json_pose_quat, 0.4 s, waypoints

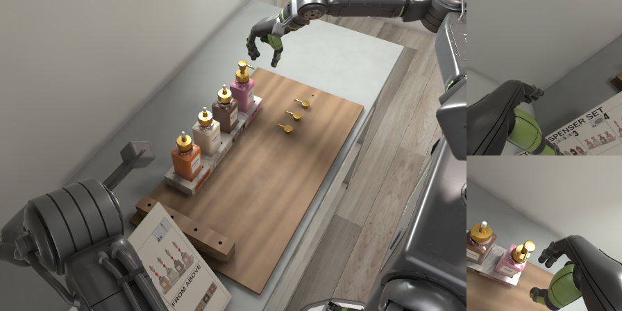R 549 -362 200, -1 0 -100, 99 -12 -1, 43, tips 15 18 125, 24 75 126, 6 75 126, -10 41 65, -21 39 59. L 467 354 411, 0 0 -100, -100 0 0, 96, tips 15 12 123, 21 -106 124, 4 -106 125, -13 -107 122, -28 -104 102. Base. Camera 158 455 920, 32 -54 -78, -86 -51 -1
{"right": {"position": [0.549, -0.362, 0.200], "rotation": [0.003, -0.748, -0.664, 0.001], "gripper": 0.043, "thumb": [0.015, 0.018, 0.125], "index": [0.024, 0.075, 0.126], "middle": [0.006, 0.075, 0.126], "ring": [-0.010, 0.041, 0.065], "little": [-0.021, 0.039, 0.059]}, "left": {"position": [0.467, 0.354, 0.411], "rotation": [0.001, 0.708, -0.707, 0.000], "gripper": 0.096, "thumb": [0.015, 0.012, 0.123], "index": [0.021, -0.106, 0.124], "middle": [0.004, -0.106, 0.125], "ring": [-0.013, -0.107, 0.122], "little": [-0.028, -0.104, 0.102]}, "base": [0.000, 0.000, 0.000]}

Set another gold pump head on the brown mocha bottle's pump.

{"right": {"position": [0.507, -0.392, 0.144], "rotation": [0.002, -0.933, -0.361, 0.000], "gripper": 0.046, "thumb": [0.015, 0.016, 0.125], "index": [0.023, 0.077, 0.126], "middle": [0.006, 0.077, 0.126], "ring": [-0.010, 0.041, 0.066], "little": [-0.021, 0.039, 0.060]}, "left": {"rotation": [0.002, 0.708, -0.707, 0.001]}}
